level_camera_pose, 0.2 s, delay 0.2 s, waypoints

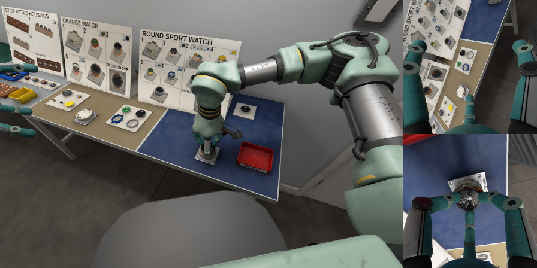R 22 446 331, 0 100 0, -91 0 -42, 34, tips 0 -26 145, 21 12 145, -22 12 146. L -400 243 298, 66 59 46, 43 21 -88, 142, tips 0 82 147, 71 -41 147, -71 -41 147. Base. Camera 498, 0 76 65, 100 0 0
R505612333500600500409500458034t500500500i500500500m500500500 L400561324566559546543521412142t500500500i500500500m500500500 B500500500

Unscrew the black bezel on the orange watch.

R506612333500600500444500417019t500505498i490495496m510494496
